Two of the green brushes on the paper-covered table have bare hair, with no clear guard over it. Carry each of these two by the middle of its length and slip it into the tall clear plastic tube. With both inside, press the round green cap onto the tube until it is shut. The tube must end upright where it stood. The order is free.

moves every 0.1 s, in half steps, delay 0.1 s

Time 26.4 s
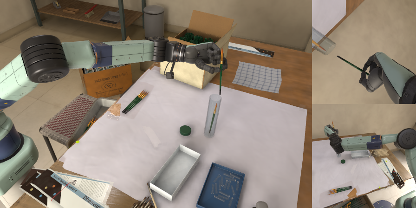C541 R552620428556500417583500556000t518536606i519554608m507545563r490543555l478542551e428591398

R495546509
R497556503
R501566498
R504568495
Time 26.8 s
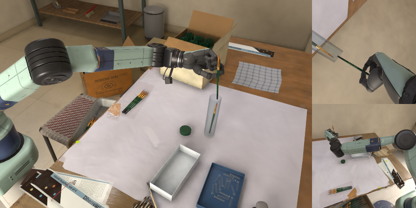C541 R551629429556500417583500556000t518536606i519554608m507545563r490543555l478542551e430594398

R504566495
R505562497
R503554497e513522503
R504546495e510518504
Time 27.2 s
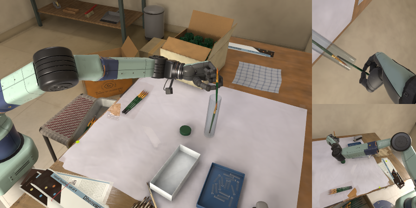C541 R552639428556500417583500556000t518536606i519554608m507545563r490543555l478542551e433599398

R503536497
R503528497t500503499i501496497
R501516498t500501500i500499499
Rt500499500i500501500
